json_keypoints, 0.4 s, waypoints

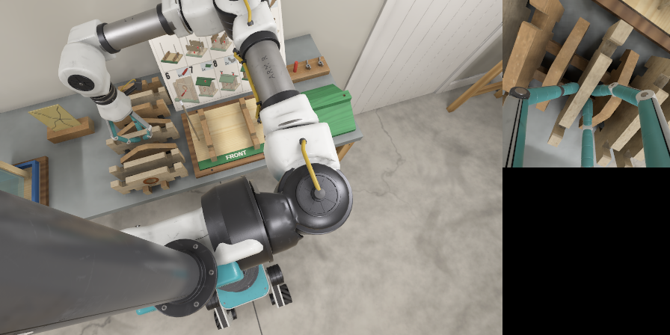R 450 127 76, 0 0 -100, -100 3 0, 16, tips 0 -18 199, 10 8 198, -10 8 197. Base. Camera -38 -97 792, 35 -9 -93, -32 -95 -3
{"arm": {"points": [449.9, 126.8, 195.7, 467.9, 126.5, 75.7, 431.6, 127.8, 75.7], "thumb": [0.0, -18.4, 199.3], "index": [9.6, 8.0, 197.8], "middle": [-9.8, 8.1, 197.4]}, "base": [0.0, 0.0, 0.000]}

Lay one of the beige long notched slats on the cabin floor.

{"arm": {"points": [450.0, 126.7, 208.9, 469.1, 126.4, 88.9, 430.6, 127.7, 88.9], "thumb": [0.0, 11.0, 186.7], "index": [-12.2, -13.2, 185.8], "middle": [12.1, -12.7, 186.3]}, "base": [0.0, 0.2, 0.000]}
